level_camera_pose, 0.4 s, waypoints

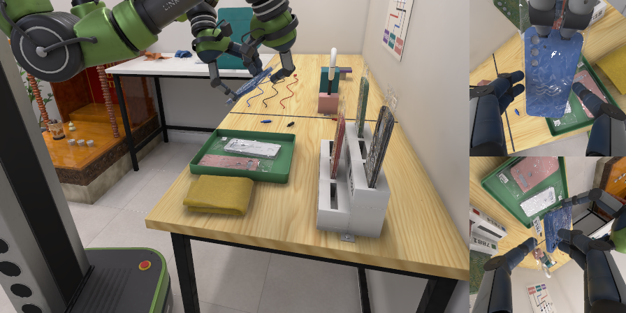R 60 149 667, -7 79 61, -78 -43 46, 31, tips 0 -25 145, 12 23 147, -12 23 147. L 18 190 737, 65 75 -13, -63 44 -64, 76, tips 0 48 145, 12 -45 147, -12 -45 147. Base. Camera 1203, -2 47 88, 100 4 0
R515537417493579561422457546031t500500500i500500500m500500500 L504547434565575487437544436076t500500500i500500500m500500500 B500500500

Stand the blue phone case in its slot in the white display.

R515537417493579561423457546000t500523497i500470488m500468486 L504547434565575487437544436061t500493500i500505500m500506500
